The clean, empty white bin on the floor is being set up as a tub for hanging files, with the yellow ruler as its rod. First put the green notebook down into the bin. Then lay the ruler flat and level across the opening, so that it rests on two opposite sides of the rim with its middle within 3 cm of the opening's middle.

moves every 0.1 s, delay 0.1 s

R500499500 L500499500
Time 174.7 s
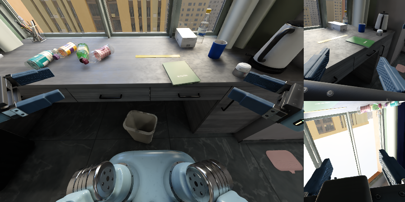C549 R559544304434507575425499434094e587573188 L435544304575507566565511425094e433548198

R500499501500500499500
R500499504501499497500
R500500508502498492500
R501501514504497486500e507485514
R501502520506496480500e508478520
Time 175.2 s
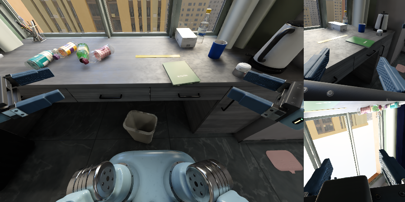C549 R559544306434509574426505433094e588570191 L435544304575507566565511425094e433548198

R501503527508494475500e510473527
R499505532509491469500e512469534
R499508538510489464500e511465541
R497510542512486461500e509463548
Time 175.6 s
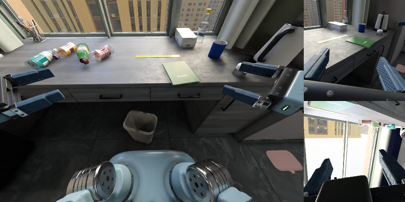C549 R559546316433524570439536429094e592559203 L435544304575507566565511425094e433548198

R496512547513482457500e506462554
R493515551514479455500e502463560
R491517553515475453500e497464564
R488520554515472453500e492467567
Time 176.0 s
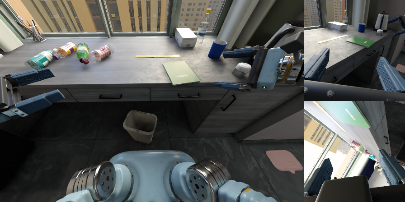C549 R557551333438549561487570430094e593545225 L435544304575507566565511425094e433548198

R486521553514469453500
R484523553513467454500
R482523550511466456500
R481523548509466458500
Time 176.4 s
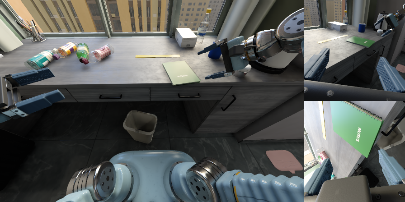C549 R552559353452573549555569453094e587535250 L435544304575507566565511425094e433548198

R479522544508466460500
R480520539506467464500
R481518534505470468500
R482516529504473472500
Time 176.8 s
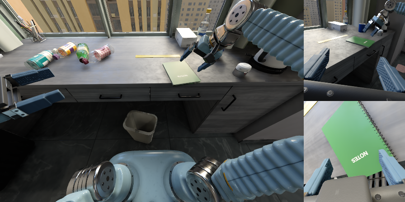C549 R544568369473587540594533493094e575532271 L435544304575507566565511425094e433548198

R484513523503478477500
R487510518502482482500
R491507513501487487500e482501516
R495503507500492493500
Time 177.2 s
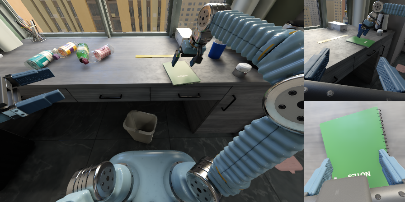C549 R539573377488592538598504521094e567533280 L435544304575507566565511425094e433548198

R498500502500497497500
hold
hold
R500498499
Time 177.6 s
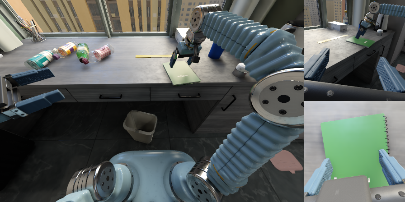C549 R538574379490592537597500525094e565533281 L435544304575507566565511425094e433548198

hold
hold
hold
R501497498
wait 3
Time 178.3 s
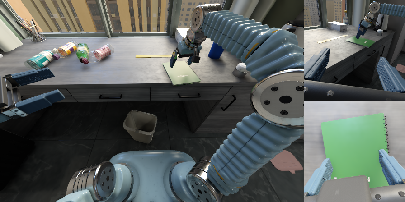C549 R538573378490592537597500525094e565533281 L435544304575507566565511425094e433548198

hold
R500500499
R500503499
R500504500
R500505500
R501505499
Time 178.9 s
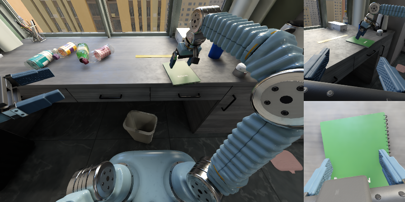C549 R538575378490592537597500525094e565533281 L435544304575507566565511425094e433548198

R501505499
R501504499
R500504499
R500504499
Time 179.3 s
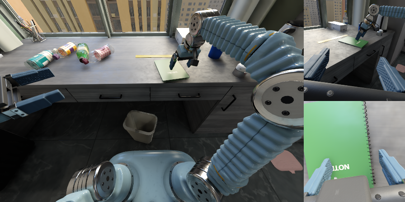C549 R538577378490592537597500525094e566533280 L435544304575507566565511425094e433548198

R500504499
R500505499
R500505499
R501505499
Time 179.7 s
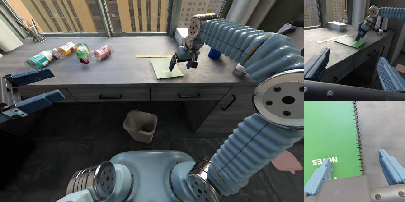C549 R538580378490592537597500525094e566532280 L435544304575507566565511425094e433548198

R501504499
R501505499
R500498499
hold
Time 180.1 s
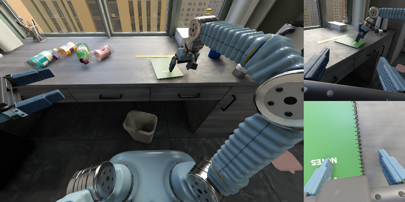C549 R538580378489592537597501525094e566532280 L435544304575507566565511425094e433548198

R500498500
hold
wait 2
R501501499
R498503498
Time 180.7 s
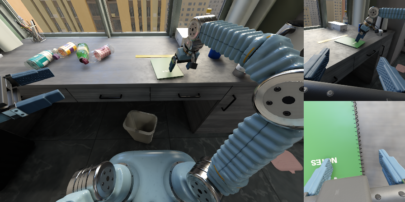C549 R538580378490592537597500525094e566533280 L435544304575507566565511425094e433548198

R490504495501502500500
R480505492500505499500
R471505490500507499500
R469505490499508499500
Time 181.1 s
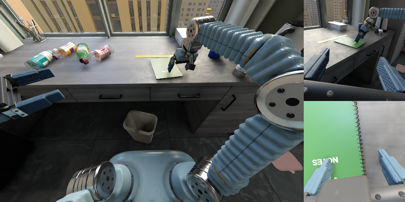C549 R533580377491592538598501521093e565532279 L435544304575507566565511425094e433548198

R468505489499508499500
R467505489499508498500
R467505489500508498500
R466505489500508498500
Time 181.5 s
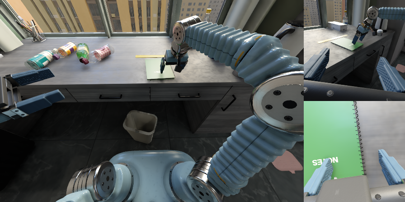C549 R522580373495592539599501510093e561531279 L435544304575507566565511425094e433548198

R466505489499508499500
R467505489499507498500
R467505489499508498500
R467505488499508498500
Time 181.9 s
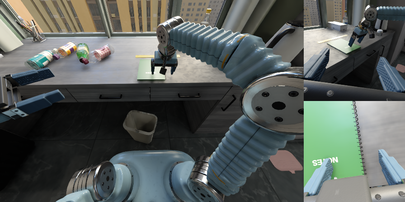C549 R511580369499592539600502500093e555531280 L435544304575507566565511425094e433548198

R468505489499508498500
R468505489499507498500
R471505490499507498500
R474505490499506498500
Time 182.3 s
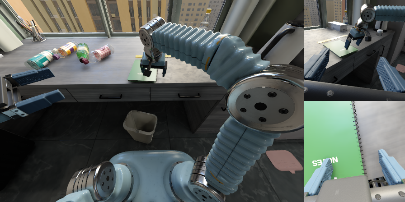C549 R499580365503592539599501489093e548531281 L435544304575507566565511425094e433548198

R480505492499505498500
R485505494499503498500
R491505497
hold
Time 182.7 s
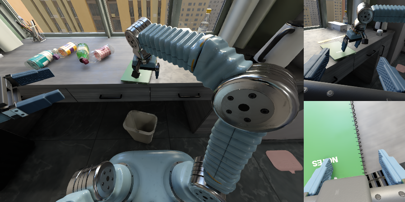C549 R493580362505592539598501483093e543532281 L435544304575507566565511425094e433548198

hold
hold
R498499499
R497494500
R492489508
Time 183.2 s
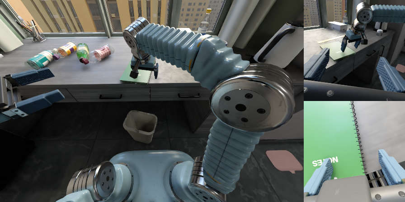C549 R492580362506592538599501483094e543532282 L435544304575507566565511425094e433548198

R487486518
R479491528501500500500
R475497533
R476503533502500500500
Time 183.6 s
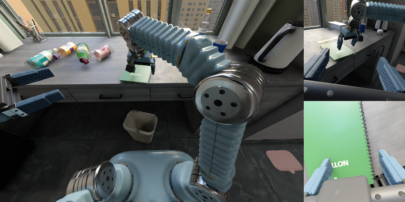C549 R486577369507592538599500483094e533537289 L435544304575507566565511425094e433548198

R481507527
R489509516
R496509506
R502507495
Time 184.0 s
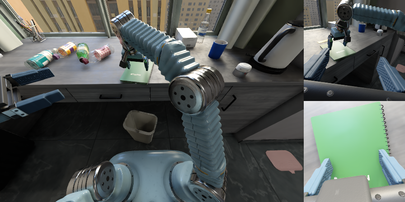C549 R479580378507592539599500483094e526542295 L435544304575507566565511425094e433548198

R506506487
R510506479
R512506474
R513506471498501500500
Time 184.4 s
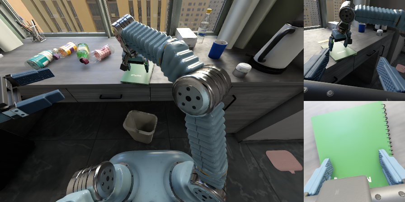C549 R481580374507591541599500484094e531537290 L435544304575507566565511425094e433548198

R513506471497501500500
R512506473
R510506477
R508506482
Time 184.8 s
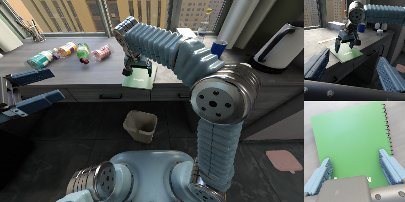C549 R486580365507591540599500483094e538533284 L435544304575507566565511425094e433548198

R506506486
R504506491498500500500
hold
R502506497
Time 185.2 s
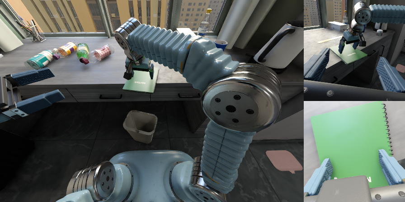C549 R487580361506592539599500483094e540532282 L435544304575507566565511425094e433548198

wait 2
R502501498500498497500
R503495498502496493494
R503488497504493488500
R503481495506491484492
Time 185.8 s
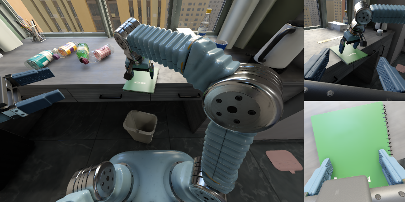C549 R488579360510591541599496486088e539532281 L435544304575507566565511425094e433548198

R502477491507490483500
R501478488508489482493
R501481486508489483500
R500484484508489482495
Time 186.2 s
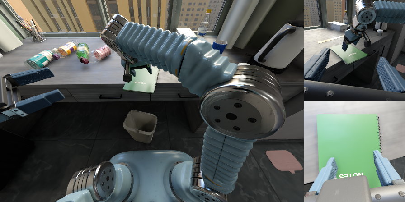C549 R488572357522583552597475498073e537531277 L435544304575507566565511425094e433548198

R500488483508490483500
R499492482507490483496
R499495482507490483500
R498497481508489483497
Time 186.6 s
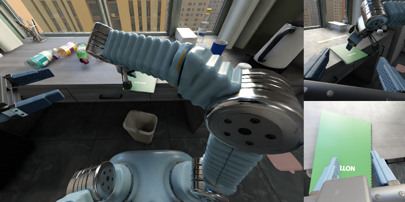C549 R488568351532571563589454507064e537530271 L435544304575507566565511425094e433548198

R498499480508490483500
R498500479508489483497
R497501479507490482500
R497502479507490483497
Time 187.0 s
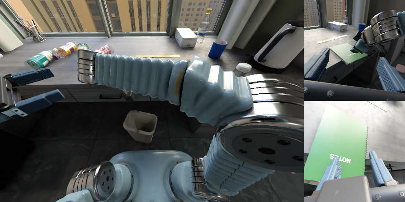C549 R487568344536556575575435513058e538529266 L435544304575507566565511425094e433548198

R497502479508490483500
R497502480508489483500
R497504481508489483500
R496505483507490483496
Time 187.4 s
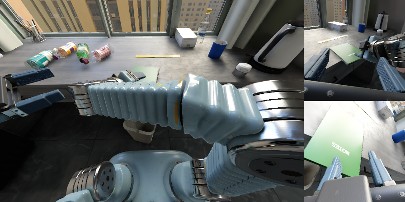C549 R485569337536540585557419514055e539529262 L435544304575507566565511425094e433548198

R497507486507490483500
R497509488507490483500
R498512491508489483500
R498513492508489483500e493501491
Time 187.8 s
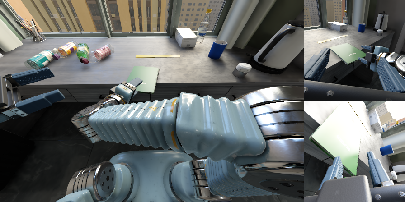C549 R484573331531524592535407512051e538529260 L435544304575507566565511425094e433548198

R498515495507490483500
R498516497507490483500
R499517499507491485500
R499515500506492487500
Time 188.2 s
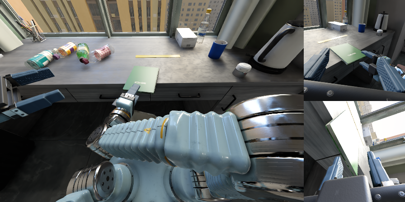C549 R483578330521508597513401505051e534529258 L435544304575507566565511425094e433548198

R499512500504493490500
R499508500503495493500
R501504500502497496500
R501501500
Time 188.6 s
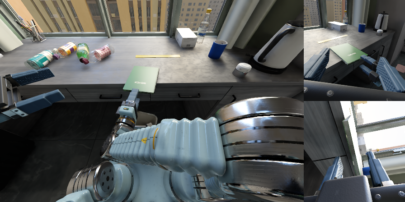C549 R482583330514500599501400500051e532530257 L435544304575507566565511425094e433548198

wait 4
R501499500
R501499501
hold
hold
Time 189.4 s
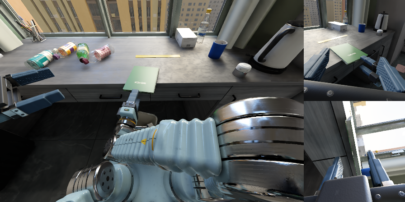C549 R483583330513499599500400499051e532530258 L435544304575507566565511425094e433548198

hold
R502499506500500500496
R503499513500500500489
R505499522
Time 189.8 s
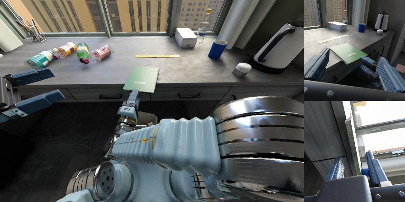C549 R483583332514500599500400500040e532530259 L435544304575507566565511425094e433548198

R505499526500500500496
R506499527
R504499524
R504498519
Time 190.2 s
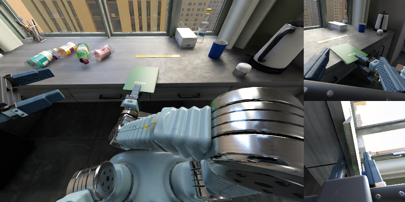C549 R484583342514500599500400500036e532530262 L435544304575507566565511425094e433548198

R503498513
R502499506
R501499502500500500497
hold
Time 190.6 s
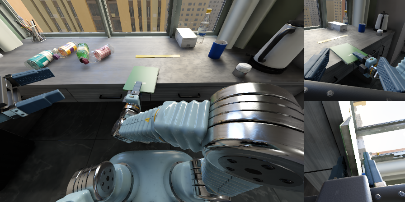C549 R485583345514499599500400500033e532530264 L435544304575507566565511425094e433548198

R501499500500500500467
hold
hold
hold
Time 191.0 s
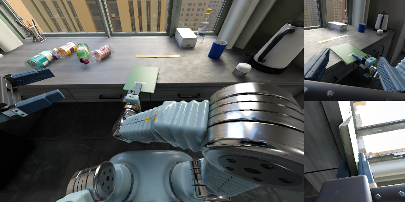C549 R485583346514499599500400499017e532530264 L435544304575507566565511425094e433548198

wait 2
R501493497
R501487492
R504477479500499501500
R506473467501498502500
R509471457500497503500
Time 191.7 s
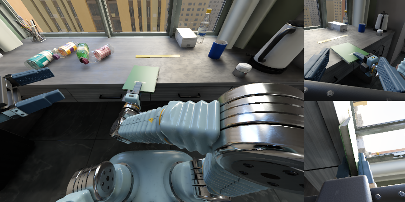C549 R486578341513501599501400501017e539528261 L435544304575507566565511425094e433548198

R510472452498497503500
R512473449495497504500
R513476449493496504500
R514482449490495505500
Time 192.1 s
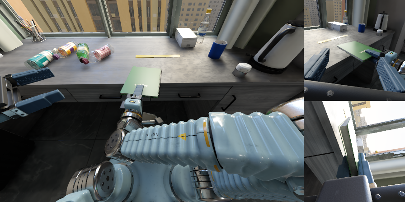C549 R489569323509507599505400507017e556527256 L435544304575507566565511425094e433548198

R515488451487493505500
R513498460485493505500
R511508472483493505500
R506518484482495505500
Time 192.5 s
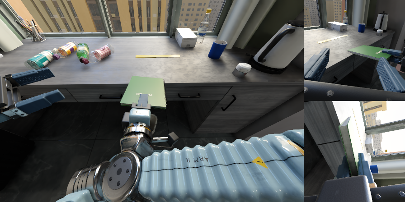C549 R494567307500526597509404526017e573530256 L435544304575507566565511425094e433548198

R502524493481497504500
R497525500480500503500
R494522504480501502500
R491518508480502502500
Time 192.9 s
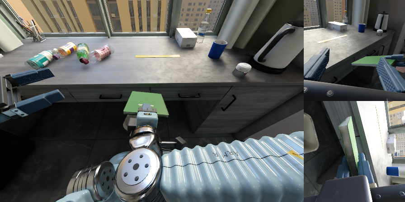C549 R495576304495550586512415551017e576531256 L435544304575507566565511425094e433548198

R490515510481503502500
R490513513481504502500
R490511514481503503500
R490510515481503503500
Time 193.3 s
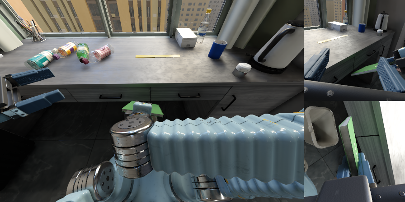C549 R491583308497572570516431571017e570530258 L435544304575507566565511425094e433548198

R490509516481503504500
R490510518481502505500
R491510519482502506500
R492509518483501506500
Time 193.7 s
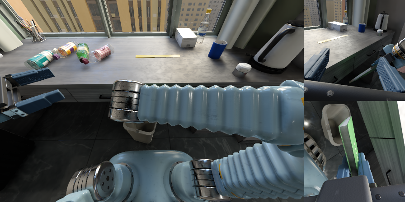C549 R487587314495587549521453586017e564529261 L435544304575507566565511425094e433548198

R494506515486501505500
R496504511490501504500
R498503508493501503500e491499503
R499501505
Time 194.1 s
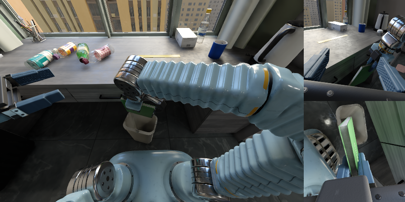C549 R484590320490594532525471592017e560528263 L435544304575507566565511425094e433548198

hold
hold
hold
hold
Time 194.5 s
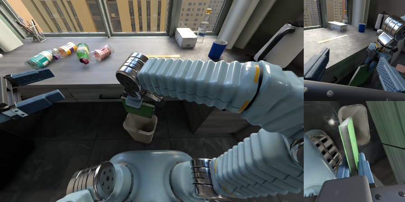C549 R484591321489595530525473593017e559528263 L435544304575507566565511425094e433548198

hold
R501499499 L501500499
R501503499e501506500 L501504499e500506500
R501510499e500512500 L501510499e500512500
R501517500e500520500 L501517500e500519500
R500522500e500523500 L501522500e500523500
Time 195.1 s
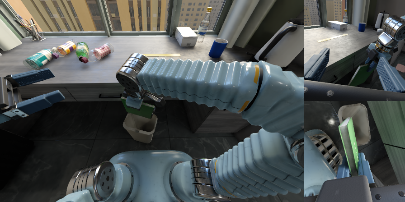C549 R484591321489595530525473593017e559528263 L435544304575507566565511425094e433548198

R500527500e500525500 L501528500e500525500
R500528499e500525500 L501529499e500526499
R501525499e500524500 L500526499e500525500
R501521499e501524499 L500522499e500524500
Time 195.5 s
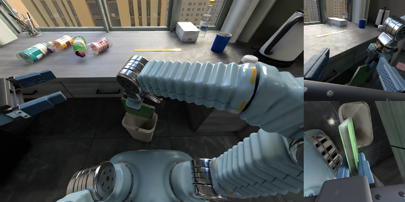C549 R484593321489595530525473593017e559527263 L435546304575507566565511425094e433547198

R501521500e501524499 L501522500e500524500
R500522500500500501500e500524500 L501523500e500524500
R500521500e500524500 L501522500e500524500
R501521500e500524500 L500522499e500524500
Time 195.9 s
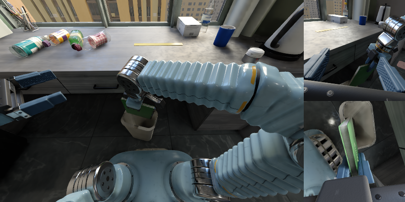C549 R484593321489595530525474593017e559528263 L435546304575507566565511425094e433548198

R501521499e500524500 L501522499e500524500
R501522499e500524500 L501522499e500524500
R500521499e500524500 L501522500e500524500
R501521500e500524500 L501522500e500524500
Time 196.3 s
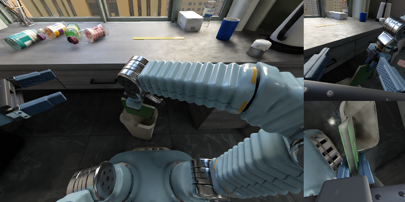C549 R484593321489595530525474593017e559528263 L435546304575507566565511425094e433548198

R501520500e500524500 L501521500e500523500
R501521500e500524500 L501522499e500523500
R500521499e500524500 L500522499e500524500
R500518499e500524500 L500519499e500524501
